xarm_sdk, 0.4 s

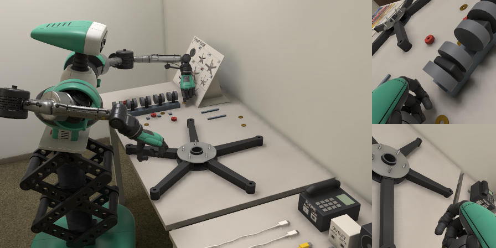R 354 -456 183, 0 0 -100, 96 27 0, 17, tips 16 24 106, 17 69 108, 6 44 75, -10 40 67, -19 34 62. L 549 388 13, 1 1 -100, 8 100 1, 20, tips 17 -22 107, 17 -72 108, 7 -44 75, -10 -40 66, -21 -39 59. Base. Camera 356 -1684 954, 8 88 -46, 99 -11 -3
right.set_servo_cartesian([353.8, -456.1, 183.1, -180.0, 0.3, 105.6])
right.set_gripper_position(153)
right.move_thumb(16.3, 23.7, 106.1)
right.move_index(17.3, 68.5, 107.6)
right.move_middle(6.0, 43.5, 74.8)
right.move_ring(-9.8, 40.3, 66.6)
right.move_little(-19.4, 33.8, 62.2)
left.set_servo_cartesian([548.8, 387.9, 13.2, 179.6, 0.4, 175.4])
left.set_gripper_position(181)
left.move_thumb(17.0, -22.2, 106.7)
left.move_index(16.9, -71.6, 107.9)
left.move_middle(6.5, -43.6, 74.6)
left.move_ring(-9.7, -40.1, 65.7)
left.move_little(-21.3, -39.0, 59.2)
base.move(0.0, 0.0, 0.0)

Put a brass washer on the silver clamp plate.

right.set_servo_cartesian([353.9, -456.3, 182.9, -180.0, 0.3, 105.6])
right.set_gripper_position(152)
right.move_thumb(16.9, 24.3, 106.5)
right.move_index(17.3, 68.7, 107.7)
right.move_middle(6.0, 44.3, 74.5)
right.move_ring(-9.9, 40.3, 66.7)
right.move_little(-18.9, 33.8, 62.2)
left.set_servo_cartesian([548.1, 389.8, -3.5, 179.6, 0.5, 175.4])
left.move_thumb(17.0, -22.1, 106.7)
left.move_index(16.9, -71.8, 107.9)
left.move_middle(6.4, -43.6, 74.9)
left.move_ring(-9.8, -40.2, 65.7)
left.move_little(-21.9, -39.0, 59.4)
base.move(0.1, -0.2, 0.0)
